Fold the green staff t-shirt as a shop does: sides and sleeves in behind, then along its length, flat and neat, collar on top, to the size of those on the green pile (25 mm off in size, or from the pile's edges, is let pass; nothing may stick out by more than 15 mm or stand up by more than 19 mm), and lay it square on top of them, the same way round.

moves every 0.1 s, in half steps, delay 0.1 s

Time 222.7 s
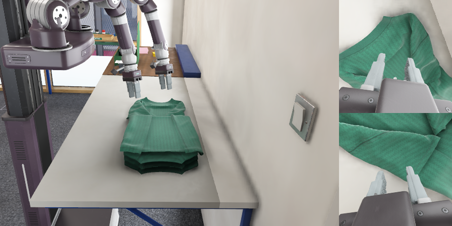C525 R461633576516597484567477429039e434515558 L498633615517597483567476430045e460514615

R503498442504512501500 L474496466504512501500
R504498425504514501500 L467496455506514502500
R508498416506516502500 L463496447506516502500
R508498408506518502500 L462496445506518502500
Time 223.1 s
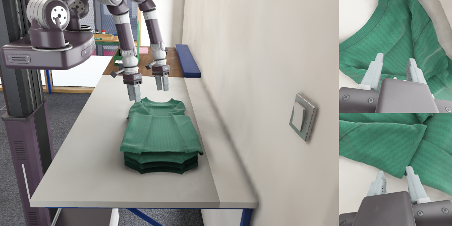C525 R462633562513598485559481422039e439511550 L492633607514598484559479422045e459511609

R509498406506518502500 L460494444505518504500
R509498406504518501500 L460494444505518504500
R507498405503518503500 L458496443506518502500
R507498405503518503500 L460496444506518502500
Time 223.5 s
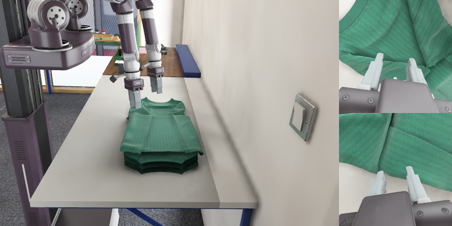C525 R464632543509599488549485414039e445508538 L484632596510599487549484414045e457509599

R509498406506518502500 L458494443505518504500
R509498406506518502500 L460494444505518504500
R509498406504520501500 L461496442506520502500
R509498406504520501500 L458496443506520502500
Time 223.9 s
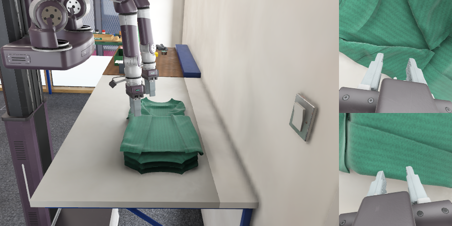C525 R466632524505600492537490408039e449507522 L476631584507599491537489408045e454507589

R509498406504518501500 L458496443503518503500
R509498406504518501500 L460496444503518503500
R511498406503518503500 L460496444505518504500
R511498406503518503500 L459496446505518504500
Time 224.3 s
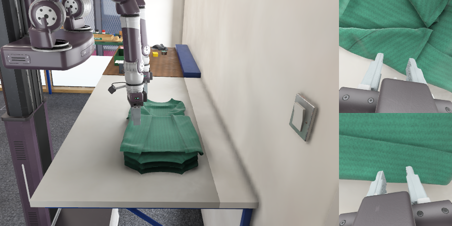C525 R468632504503600496524495403039e454506505 L468630572504600494525493403045e452505578

R511498406504518501500 L461494447506518502500
R508498408504518501500 L461494447506518502500
R509498412503518503500 L461496448503518503500
R508498422501516503500 L465498454503516503500
